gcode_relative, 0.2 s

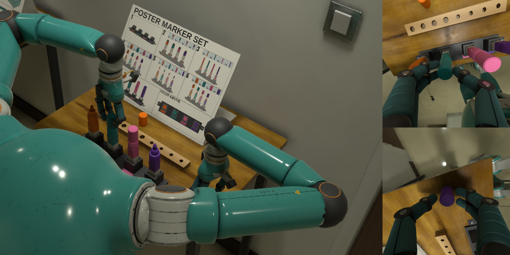R 385 -207 36, 1 0 -100, -91 43 -1, 36, tips 0 -26 146, 12 26 147, -12 27 146. L 394 112 152, 1 3 -100, -42 -90 -3, 23, tips 0 20 145, 12 -20 146, -12 -19 146. Base. Camera -436 -502 1069, 67 30 -67, 47 -88 7

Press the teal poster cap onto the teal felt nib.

T1 G91 G1 X0.1 Y-0.1 Z-3.3 A0.0 B0.0 C0.0 S25.3
T1 M100 (thumb) 0.0 3.4 0.0
T1 M100 (index) 0.0 -3.4 0.0
T1 M100 (middle) 0.0 -2.6 0.0
T2 G91 G1 X-0.2 Y0.1 Z7.4 A0.0 B0.0 C0.0 S38.8
T2 M100 (thumb) 0.0 9.7 0.0
T2 M100 (index) 0.0 -9.7 0.0
T2 M100 (middle) 0.0 -9.7 0.0
